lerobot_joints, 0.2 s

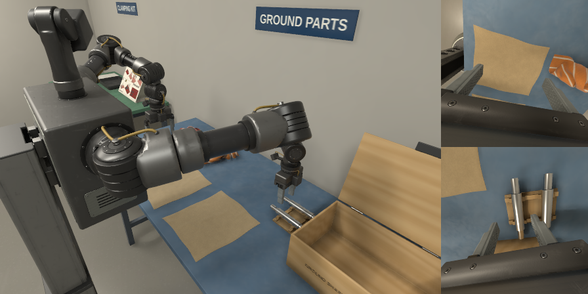R joints 97 21 -127 71 -59 17 -132, 619 -270 135, 0 0 -100, 100 9 0, 59. L joints 115 49 -124 127 -69 5 75, 420 331 232, 0 0 -100, 100 0 0, 110. Torso joints 864. Base. Camera -59 -743 803, 53 69 -49, 78 -62 -1
{"right_j1.pos": 97.0, "right_j2.pos": 21.3, "right_j3.pos": -127.1, "right_j4.pos": 71.5, "right_j5.pos": -58.7, "right_j6.pos": 16.9, "right_j7.pos": -132.4, "right_grip.pos": 54, "left_j1.pos": 115.1, "left_j2.pos": 48.8, "left_j3.pos": -123.6, "left_j4.pos": 127.5, "left_j5.pos": -69.1, "left_j6.pos": 4.5, "left_j7.pos": 74.8, "left_grip.pos": 100, "t1.pos": 864.0, "forward.pos": 0.0, "left.pos": 0.0, "turn_left.pos": 0.0}

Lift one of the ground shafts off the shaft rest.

{"right_j1.pos": 91.8, "right_j2.pos": 21.7, "right_j3.pos": -124.7, "right_j4.pos": 65.7, "right_j5.pos": -58.9, "right_j6.pos": 14.6, "right_j7.pos": -132.9, "right_grip.pos": 51, "left_j1.pos": 114.8, "left_j2.pos": 48.8, "left_j3.pos": -123.7, "left_j4.pos": 127.4, "left_j5.pos": -69.0, "left_j6.pos": 4.3, "left_j7.pos": 74.7, "left_grip.pos": 100, "t1.pos": 865.9, "forward.pos": 0.0, "left.pos": 0.0, "turn_left.pos": 0.0}
